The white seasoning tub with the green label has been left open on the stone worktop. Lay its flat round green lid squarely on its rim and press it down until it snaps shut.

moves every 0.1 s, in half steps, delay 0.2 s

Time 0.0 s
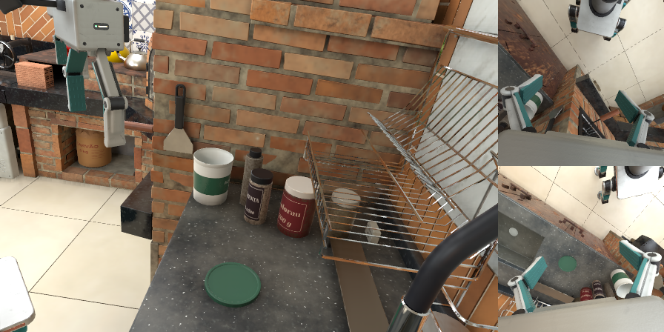C526 R447551373500600500434500575144e412520304 L397555464500600500434500575144e328505510

hold
R512508502506494494500
R534524505515486485500
R562544508525478479500
R584562509529474475500
R582562508526476477500
R563550509518482483500
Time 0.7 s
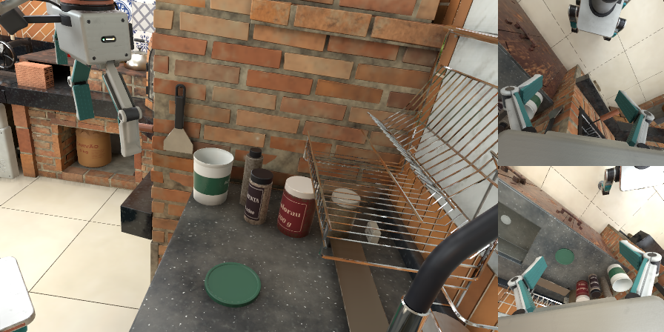C526 R453556374507599509429499570144e415527301 L397555464500600500434500575144e328505510

R540534506511488488500
R527524505507492490500e525560500
R524522502506494492500e526562503
R526524503506494492500
R526524503506494492500
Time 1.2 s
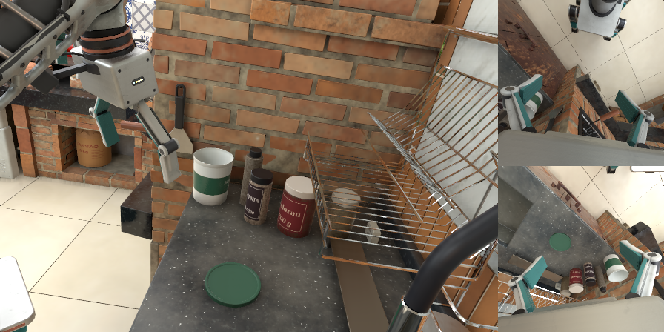C526 R464565375516596522421499561144e422547297 L396555464500600500434500575144e328505510

R523522503506494492500e512548499
R534534505506494494500
R554556504
R575580504
R586594505
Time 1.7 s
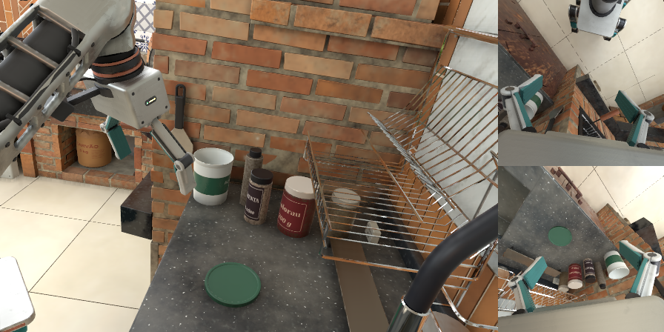C526 R470570376520594528418500558144e426559298 L397554464500600500434500575144e328505510

R588600504
R586600505
R583602506
R582604508
R579608508
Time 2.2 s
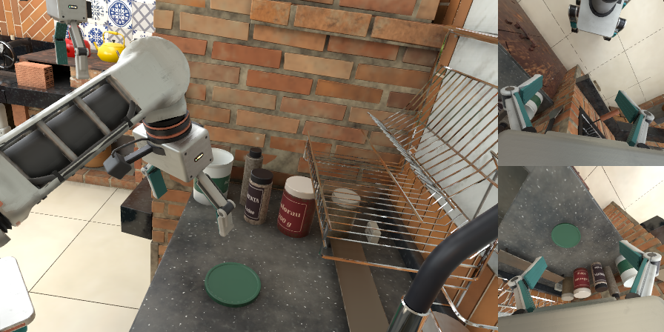C526 R487589377519594528418500557144e426561298 L397555464500600500434500575144e328505510

R574612510
R565606510
R555596511
R542578511
R527560512
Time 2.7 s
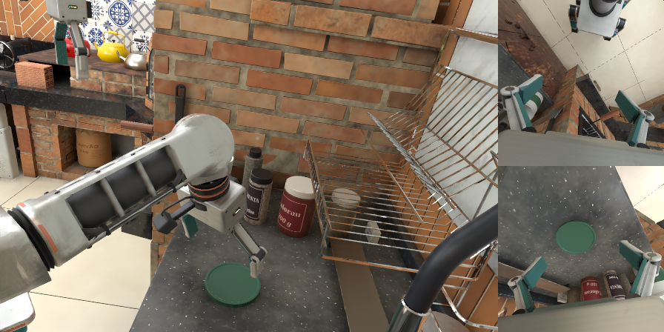C526 R502611379519594528418500557144e431566301 L397555464500600500434500575144e328505510

R516540508
R506522506
hold
hold
hold
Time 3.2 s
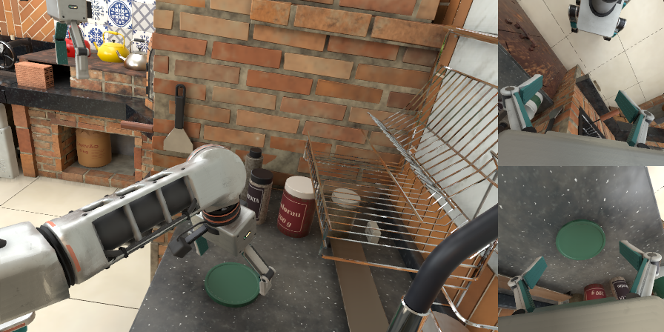C526 R507622381520594528418500557144e434570304 L397555464500600500434500575144e328505510

R504520505
R508540511500500500491
R509550514
R509544514
R506530510
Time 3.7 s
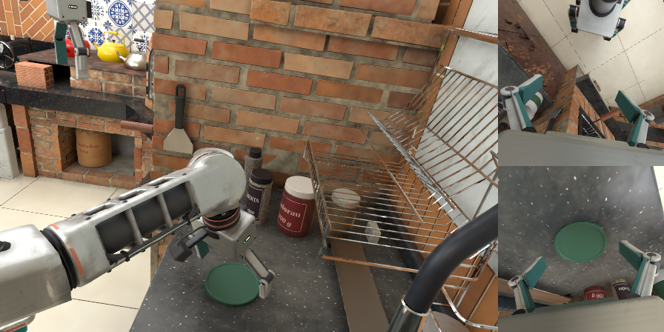C526 R507625382520594528418500557137e434571305 L397555464500600500434500575144e328505510

R504520505
hold
hold
hold
R499500502500500500464
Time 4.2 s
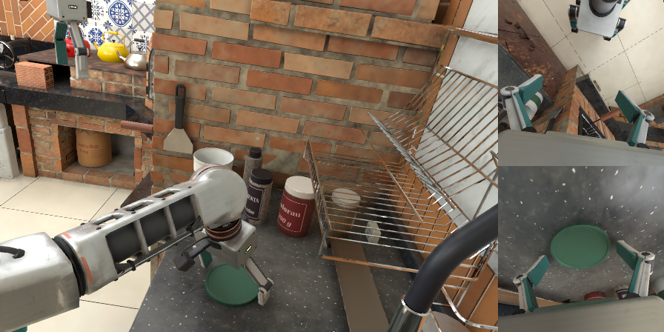C526 R508631383520594528418500557135e435573306 L397555464500600500434500575144e328505510

hold
hold
hold
hold
hold
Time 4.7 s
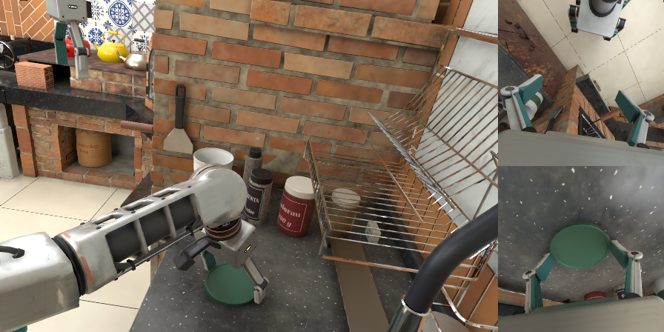C526 R508631384520594528418500557116e435573306 L397555464500600500434500575144e328505510

R501484503
R500462509
R496432525
R489412542
R486400560
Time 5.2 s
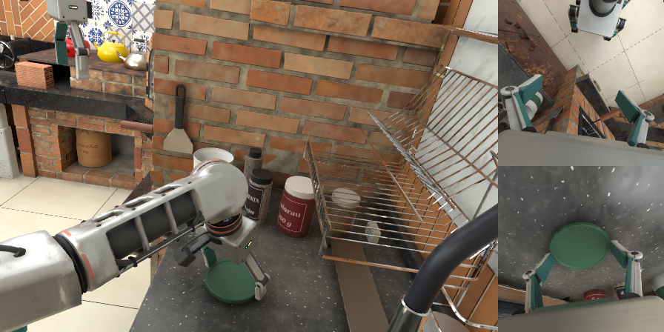C526 R508627384520594528418500557116e436573306 L397555464500600500434500575144e328505510

R482402572
R479406582
R478410588
R478416592
R478424597
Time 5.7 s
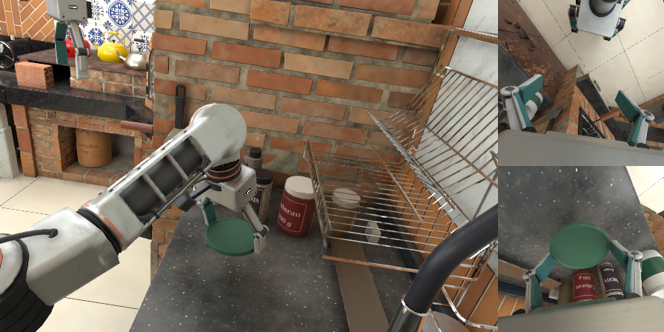C526 R505608397520594528418500557116e442577315 L397555464500600500434500575144e328505510

R477432603
R475442607
R475454602
R478468592
R484480573
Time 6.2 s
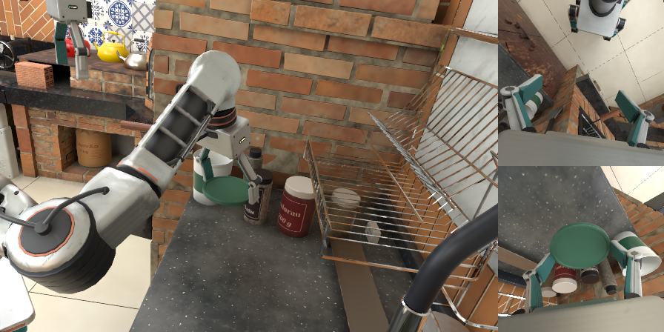C526 R500593418520594528418500557115e452576334 L397555464500600500434500575144e328505510

R486490556
R493496535
hold
hold
hold
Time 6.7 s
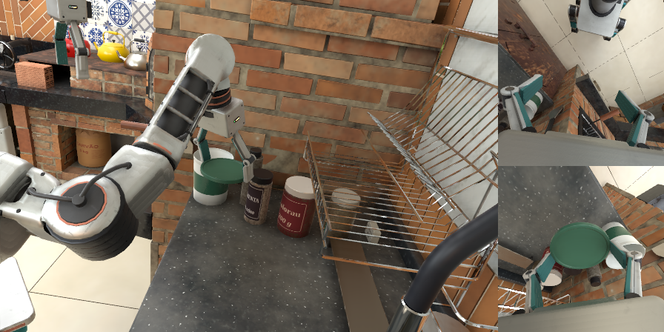C526 R497590431520594528418500557115e456573347 L397555464500600500434500575144e328505510

hold
R491510534504500502500
R482520567506500501500
R474528599508500502500
R470528611508500502500
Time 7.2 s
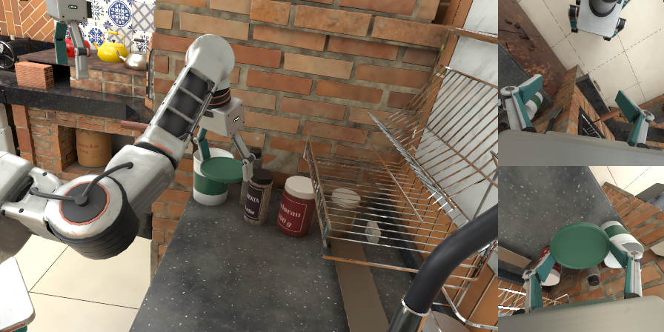C526 R496590433519594529418499557115e456574348 L397555464500600500434500575144e328505510

R470524615510500503500
R468520615511500501500
R474516599511500501500
R478514579509500500500
R485508553
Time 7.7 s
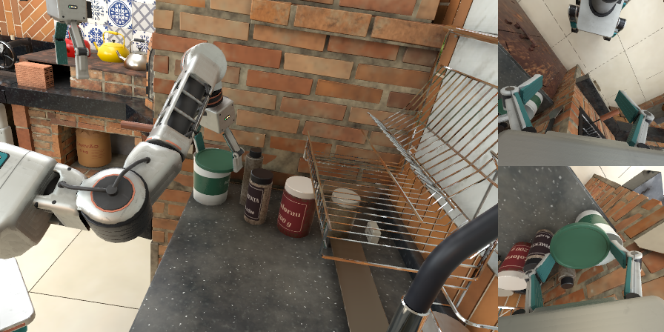C526 R490596456518592534418495557115e458579363 L397555464500600500434500575144e328505510

R490504536504500500500
R494502524
R495502518
R497504514496500500500
R497504510490500497500
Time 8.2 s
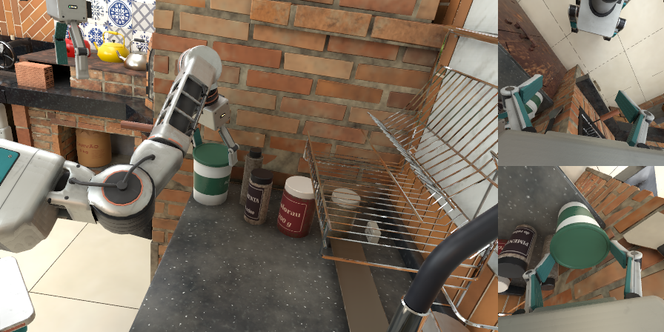C526 R488597466517591537418492557115e458581372 L397555464500600500434500575144e328505510

R498506508486500497500
R497508505484500496500
R499508502488500496500
R500508500
hold
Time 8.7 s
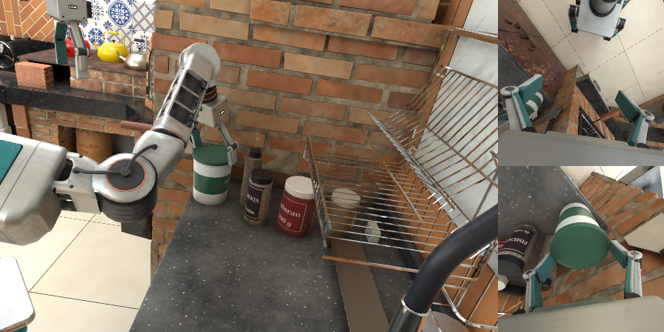C526 R487598468519593530418498558115e458578376 L397555464500600500434500575144e328505510

hold
R500514500
R500522500
R500528500
R500534500499500502500
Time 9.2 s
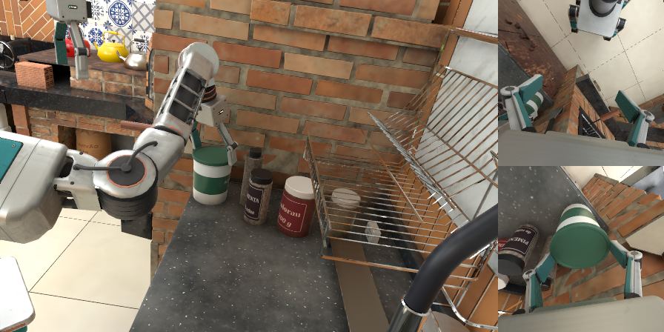C526 R487599467520594528418500557115e458577377 L397555464500600500434500575144e328505510

hold
hold
R499518502
R499506502
R499494502
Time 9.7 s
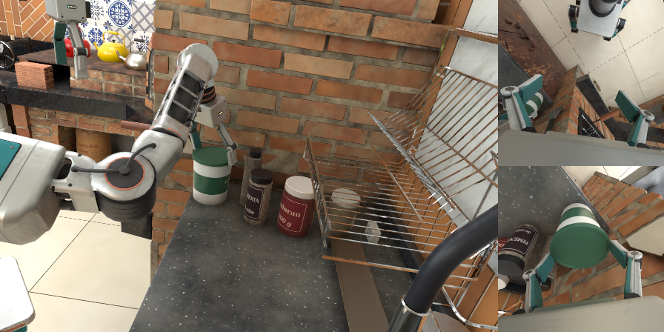C526 R487599467521593529418500557115e458578376 L396555464500600500434500575144e328505510

R499486502
R499484502
hold
hold
hold
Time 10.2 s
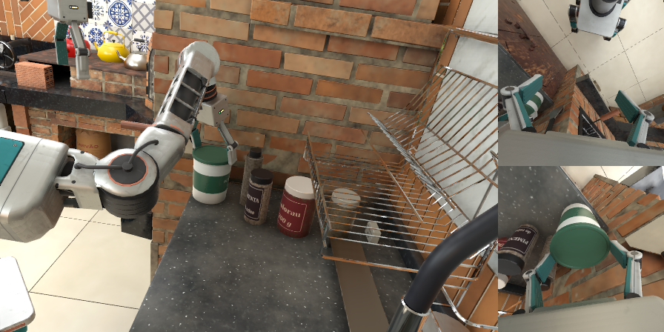C526 R487598468519594528418500557115e458577377 L397555464500600500434500575144e328505510

hold
R501504498
R499510497
R499512497
R500508500500500500529
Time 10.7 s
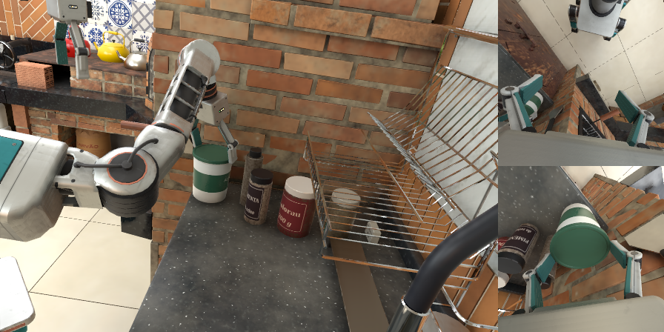C526 R487598468519594528418500557115e458576377 L397554464500600500434500575144e328505510

hold
hold
hold
hold
hold
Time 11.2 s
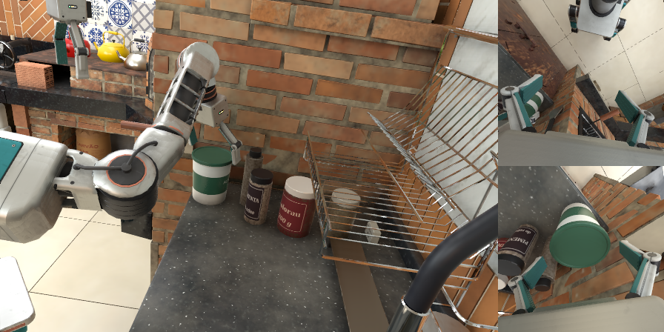C526 R487599468520594528418500557144e458577377 L397555464500600500434500575144e328505510

R498496499
R492470489
R486436479
R480400469
R475386466
